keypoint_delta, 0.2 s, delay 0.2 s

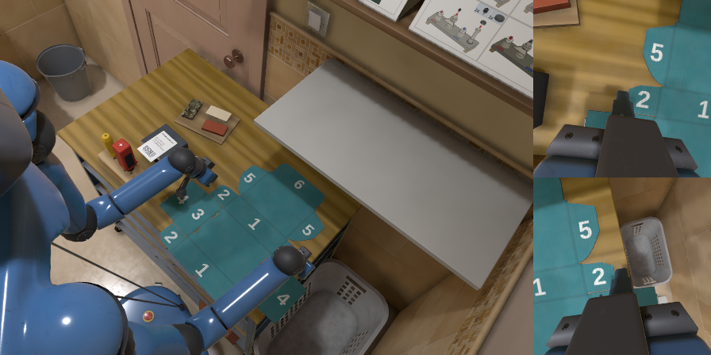R 186 1186 436, 31 90 31, 71 0 -71, 0. L -106 1187 727, 31 90 31, 71 0 -70, 0. Base. Camera 1241, 6 85 53, 100 -7 0

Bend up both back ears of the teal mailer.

R485508515497500503503500497 L508508491503499498497499504 B500500500
